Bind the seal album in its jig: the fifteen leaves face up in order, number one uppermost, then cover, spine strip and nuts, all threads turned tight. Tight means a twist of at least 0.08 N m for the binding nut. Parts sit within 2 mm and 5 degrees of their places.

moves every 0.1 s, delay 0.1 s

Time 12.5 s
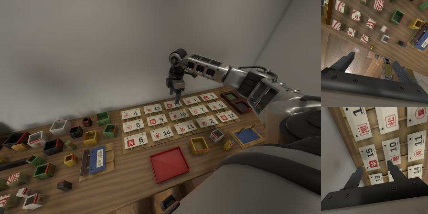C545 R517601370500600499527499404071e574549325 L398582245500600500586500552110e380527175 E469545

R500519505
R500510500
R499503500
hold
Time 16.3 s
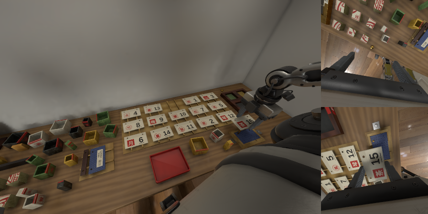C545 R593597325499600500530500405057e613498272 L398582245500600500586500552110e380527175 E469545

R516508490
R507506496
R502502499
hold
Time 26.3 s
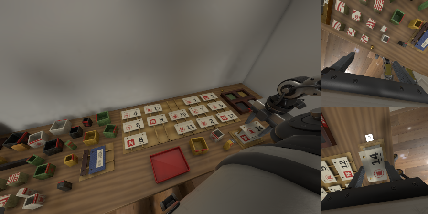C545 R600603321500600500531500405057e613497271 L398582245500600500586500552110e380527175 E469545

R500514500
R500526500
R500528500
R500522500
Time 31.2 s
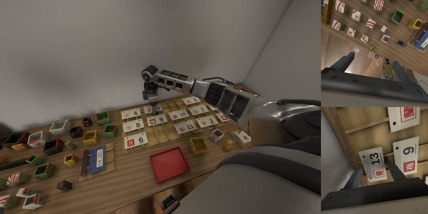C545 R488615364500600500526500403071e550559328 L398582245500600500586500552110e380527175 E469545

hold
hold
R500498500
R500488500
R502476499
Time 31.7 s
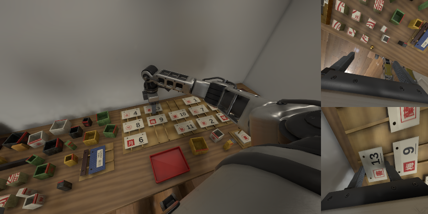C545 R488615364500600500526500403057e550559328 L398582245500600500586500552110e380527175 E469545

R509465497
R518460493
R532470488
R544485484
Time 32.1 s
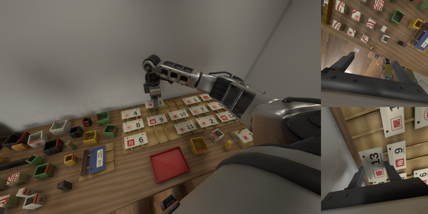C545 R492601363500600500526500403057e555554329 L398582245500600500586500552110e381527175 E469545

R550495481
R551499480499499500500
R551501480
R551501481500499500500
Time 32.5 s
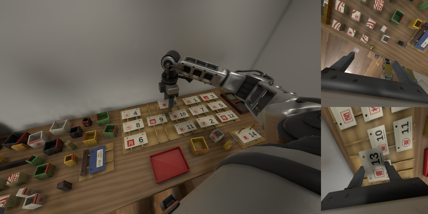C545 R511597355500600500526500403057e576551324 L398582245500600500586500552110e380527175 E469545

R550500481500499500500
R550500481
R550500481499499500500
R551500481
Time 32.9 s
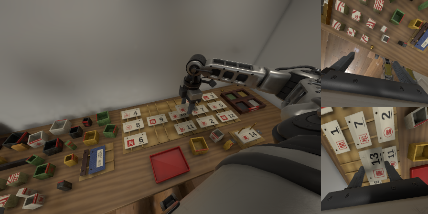C545 R533597347500600501527501404057e597541312 L398582245500600500586500552110e380527175 E469545

R551500481500499500500
R551500481500499500500
R551500481
R551500481
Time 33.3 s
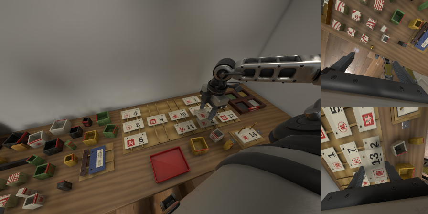C545 R554597339500600500529501404057e609520297 L398582245500600500586500552110e380527175 E469545

R550500481500499499500
R550499481
R551499481499499500500
R551500482
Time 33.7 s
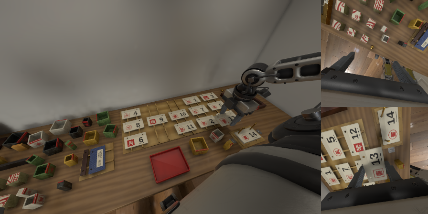C545 R576597330500600500530500405057e611501282 L398582245500600500586500552110e380527175 E469545

R547502483500499500500
R540503484
R529506489
R518508494
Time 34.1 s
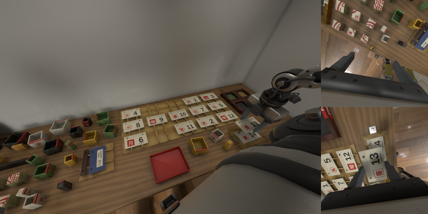C545 R597598322500600500531500405057e611494271 L398582245500600500586500551110e380527175 E469545

R507506498
hold
hold
R500501500
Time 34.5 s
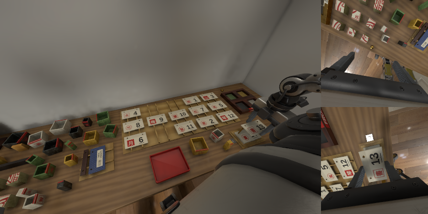C545 R600600321500600500531500405057e611495271 L398582245500600500586500552110e380527175 E469545

R500503499
R500505499
R499506500e502505502
R499505500
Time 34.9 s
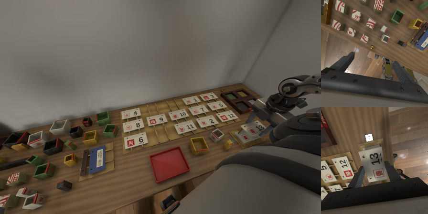C545 R600602321500600500531500405057e611495271 L398582245500600500586500552110e380527175 E469545

R500502500
R500500500
hold
R500502500
R500512500
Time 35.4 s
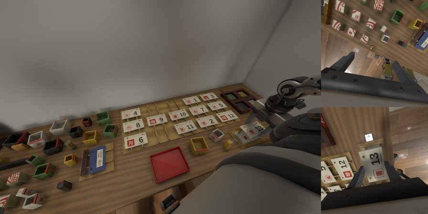C545 R600602321500600500531500405057e612496272 L398582245500600500586500552110e380527175 E469545

R500523500
R500526500
R500521501
R500512500
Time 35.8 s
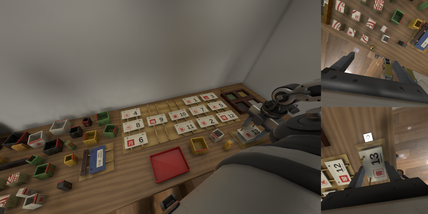C545 R600611321500600500531500405057e613501278 L398582245500600500586500552110e380527175 E469545

R500505500500500500514
hold
hold
R500500500
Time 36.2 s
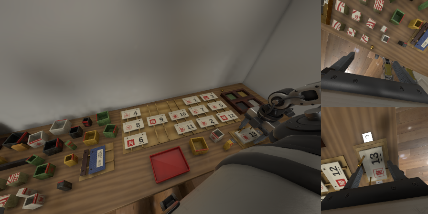C545 R600614321500600500531500405071e613502279 L398582245500600500586500552110e380527175 E469545

R500498500
R500489500
R499478501
R498466506
R494461513
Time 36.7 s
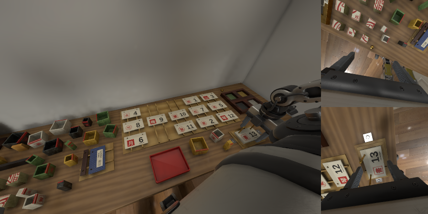C545 R600609321500600500531500405071e612499276 L398582245500600500586500552110e380527175 E469545

R488472527500501500500
R482488540e503517521
R480500548500502500500e503528532
R480505548500502500500
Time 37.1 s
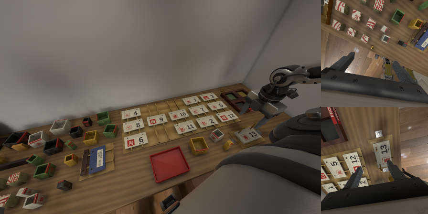C545 R596597332500600500530500405071e612499277 L398582245500600500586500551110e381527175 E469545

R483514538500502500500
R487522528
R493523515
R498518506
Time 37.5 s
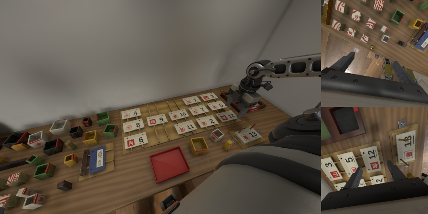C545 R588603349500600499528499404071e611512291 L398582245500600500586500551110e381527175 E469545

R500510501
hold
hold
hold
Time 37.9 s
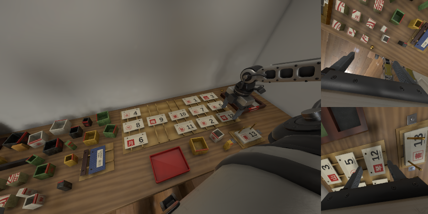C545 R587608350500600500528500404071e611515293 L398582245500600500586500552110e380527175 E469545

R501509499
R500518500
R500518500
R500512500
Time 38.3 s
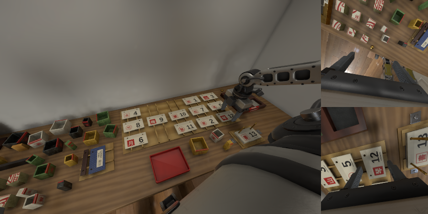C545 R588613350500600500528500404071e610517294 L398582245500600500586500552110e380527175 E469545

hold
hold
hold
R500500500500500500483
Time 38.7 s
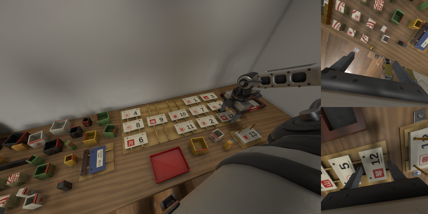C545 R588615350500600500528500404071e610518295 L398582245500600500586500552110e380527175 E469545

hold
hold
hold
R500493500
R500481500
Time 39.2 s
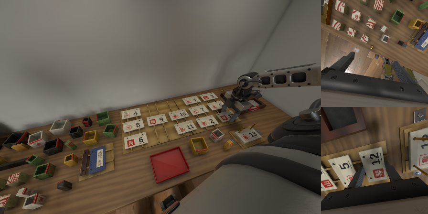C545 R588615350500600500528500404057e610518295 L398582245500600500586500552110e380527175 E469545

R502468495
R507459485
R513464471
R518480458500499500500e503466462
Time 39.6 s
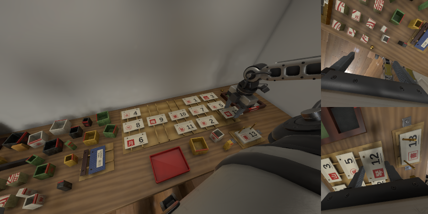C545 R589603347500600500528500404057e611510289 L398582245500600500586500552110e380527175 E469545

R521494452500498500500e501472463
R521500453499497500500e499477466
R517504462
R511508475
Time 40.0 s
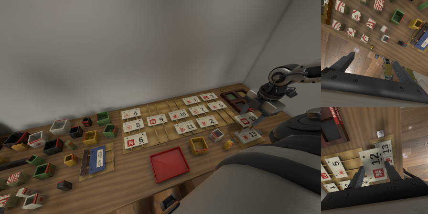C545 R597597328500600500530500405057e612497274 L398582245500600500586500552110e380527175 E469545

R506508487
hold
R501501499
R500500500
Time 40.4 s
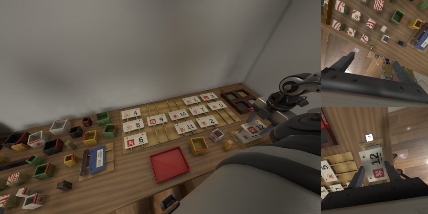C545 R600600321500600500531500405057e611495270 L398582245500600500586500551110e380527175 E469545

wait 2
R500501500
R500504500500499500500
R500506500
R500506500
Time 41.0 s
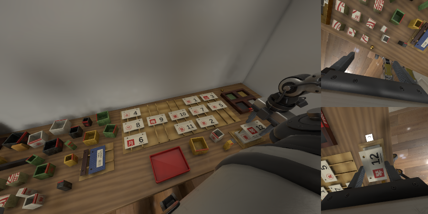C545 R600601321500600500532500405057e612495271 L398582245500600500586500552110e380527175 E469545

hold
hold
hold
R500512500
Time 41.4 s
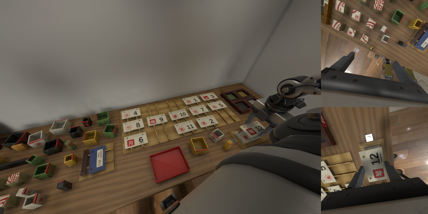C545 R600602321500600500532500405057e612496272 L398582245500600500586500552110e380527175 E469545

R500523500
R500525500
R501519500
R500512500
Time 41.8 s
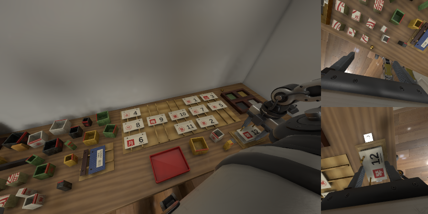C545 R600611321500600500532500405057e612499276 L398582245500600500586500552110e380527175 E469545

R500506500500500500514
hold
hold
hold
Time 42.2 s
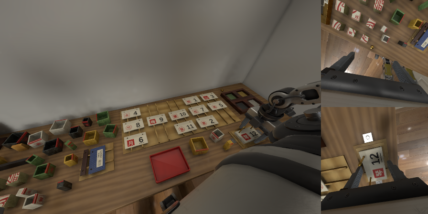C545 R600613321500600500532500405071e612501278 L398582245500600500586500552110e380527175 E469545

R500498500
R500488500
R498475500
R490465502
R479463503
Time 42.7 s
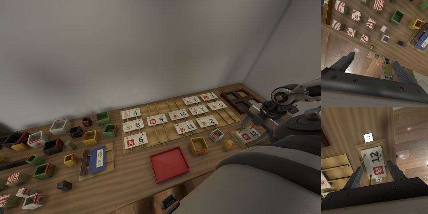C545 R600608321500600500532500405071e612498275 L398582245500600500586500552110e380527175 E469545

R464475505e498494497
R451490507500501500500e500505513
R445499509e501514525
R445501509e501520529
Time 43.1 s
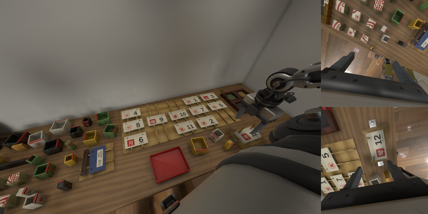C545 R586597323501600500531500405071e611495274 L398582245500600500586500552110e380527175 E469545

R445501509
R445501508
R445500508
R445500509
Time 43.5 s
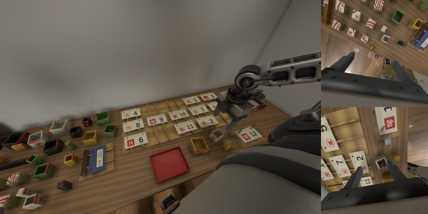C545 R563597327501600500531500405071e611506288 L398582245500600500586500551110e380527175 E469545

R445502509
R447506509500501501500
R453514507
R463521505
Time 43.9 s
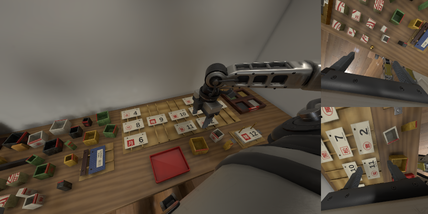C545 R539598331500600500531500405071e605531304 L398582245500600500586500551110e380527175 E469545

R479522503
R493519501
R500512499
hold
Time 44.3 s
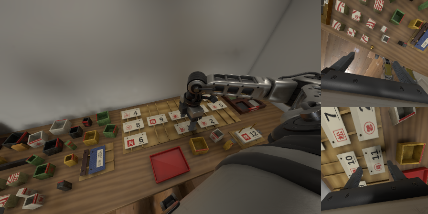C545 R529607332500600500530500405071e598545310 L398582245500600500586500552110e381527175 E469545

hold
hold
R500509500
R500518500
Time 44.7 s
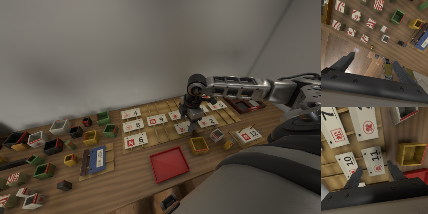C545 R529608332500600500530500405071e598545310 L398582245500600500586500552110e380527175 E469545

R500518500
R500512500
R500506500
hold
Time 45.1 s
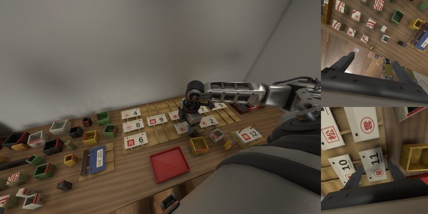C545 R530615332500600500530500405071e597547310 L398582245500600500586500552110e380527175 E469545

hold
R500499500500500500483
hold
hold
hold
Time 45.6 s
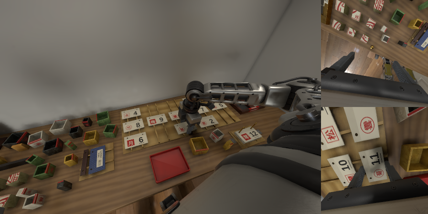C545 R529614332500600500530500405057e597547310 L398582245500600500586500552110e380527175 E469545

R500498500
R500489500
R501478500
R508466499
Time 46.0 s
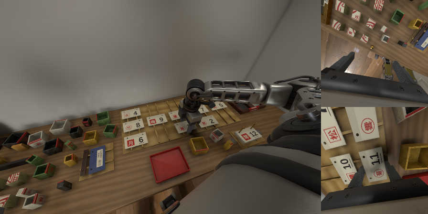C545 R529611332500600500530500405057e597547310 L398582245500600500586500552110e380527175 E469545

R518460497
R532469495
R544484493
R551495492
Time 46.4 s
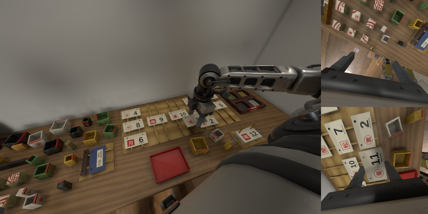C545 R539598331500600500530500405057e604533306 L398582245500600500586500552110e380527175 E469545

R552499492e515441463
R552500492
R552500492
R553500492
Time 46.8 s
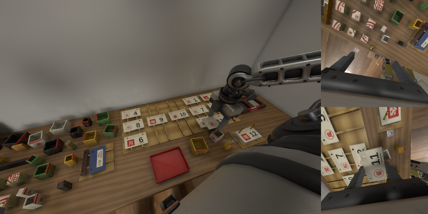C545 R562597327500600500531500405057e611509290 L398582245500600500586500552110e380527175 E469545

R553499493500499499500
R552499493
R551500492
R548502492
